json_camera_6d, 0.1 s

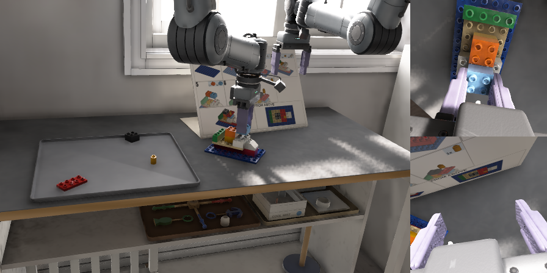R 276 -217 1311, -6 92 38, 95 -6 30, 94. L 112 -29 1150, -6 93 38, 41 -32 85, 30. Base. Camera 486, 6 -92 -38
{"right": {"position": [0.276, -0.217, 1.311], "rotation": [-0.295, -0.378, 0.878, 0.954, -0.058, 0.296], "gripper": 0.094}, "left": {"position": [0.112, -0.029, 1.150], "rotation": [-0.909, -0.205, 0.364, 0.414, -0.320, 0.852], "gripper": 0.030}, "base": [0.000, 0.000, 0.000]}

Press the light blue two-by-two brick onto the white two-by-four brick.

{"right": {"position": [0.276, -0.217, 1.311], "rotation": [-0.295, -0.378, 0.878, 0.954, -0.058, 0.296], "gripper": 0.094}, "left": {"position": [0.110, -0.020, 1.153], "rotation": [-0.909, -0.205, 0.364, 0.413, -0.321, 0.852], "gripper": 0.000}, "base": [0.000, 0.000, 0.000]}
